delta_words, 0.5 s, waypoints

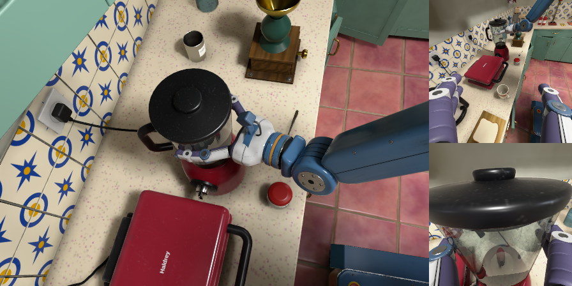R -90 527 265, -84 23 49, 50 0 87, 126, tips 0 -75 145, 12 70 147, -12 67 147. L 15 434 -351, -18 47 87, 98 15 12, 126, tips 0 75 145, 12 -74 147, -12 -74 147. Camera 821, -11 92 38, 99 12 0

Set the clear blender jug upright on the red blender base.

R right 1 down 1 tipaway 0 open 1t500497499i500502499m500503500 L right 1 tipaway 0
